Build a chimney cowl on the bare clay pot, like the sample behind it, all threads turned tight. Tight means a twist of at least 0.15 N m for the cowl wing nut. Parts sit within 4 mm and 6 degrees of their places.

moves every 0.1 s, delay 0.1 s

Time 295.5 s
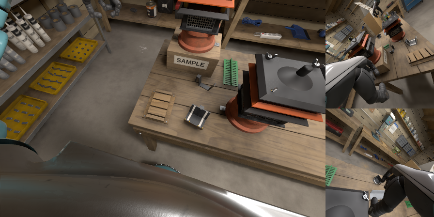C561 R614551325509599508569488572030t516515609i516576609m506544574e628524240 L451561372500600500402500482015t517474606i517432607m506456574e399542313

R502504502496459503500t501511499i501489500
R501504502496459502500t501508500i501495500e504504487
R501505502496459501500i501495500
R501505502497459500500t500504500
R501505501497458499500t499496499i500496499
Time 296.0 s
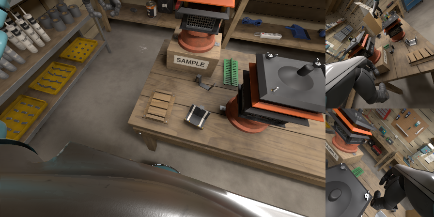C561 R615552325500600504504496600010t518529607i518564608m506544574e630527232 L451560372500600500402500482015t517474606i517432607m506456574e399542313

R500506501498458499500t500505496i501489495m500500497
R500507501498460499500t501502500i499500500m499500500
R500508501499462499500t501504499i501497499m500500499
R500507500500466500500t501510497i501494498m500500498
R499507500500470500500t500500501i500503502m500500501e490500523
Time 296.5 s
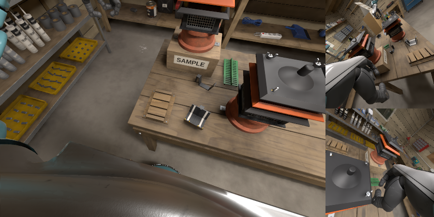C561 R615555326500600500436500577004t518532606i518559606m506544573e628529242 L451560372500600500402500482015t517474606i517432607m506456574e399542312

R500508500500476499500i499505502e491498520
R500509500500481499500
R500518500500488500500
R500531500500495500500
R501532499t500499500
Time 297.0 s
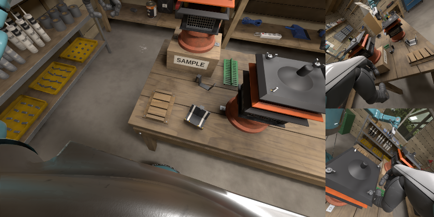C561 R615561326499600500411499546005t518533606i518562608m506543574e624531252 L451561372500600500402500482015t517474606i517432607m506456574e399542312

R501520500
R500507500500509500500
R500502500500523500500
R501500499500537499500e514497465
R501500499500546500500
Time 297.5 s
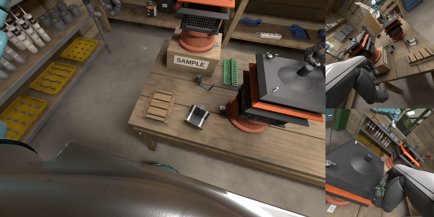C561 R615571326500600500418500558006t518532606i518562608m506544574e627535246 L451561372500600500402500482015t517474606i517432607m506456574e399542312

R500500499500550500500
R500499499501550500500
R500499499501550501500
R500500499501550501500
R500500499500548500500e498494507
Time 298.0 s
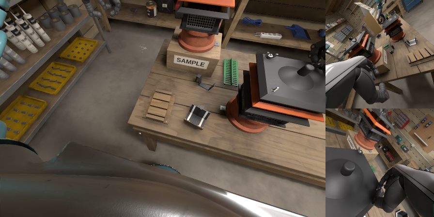C561 R615570325501600500492500600006t516532606i518562608m506544574e631533231 L451560372500600500402500482015t517474606i517432607m506456574e399542313

R500499499500543500500
R501499500501532500500t503500500i499499500
R501499500501517500500t504500500
Rt505501499
Rt506501499i499499499
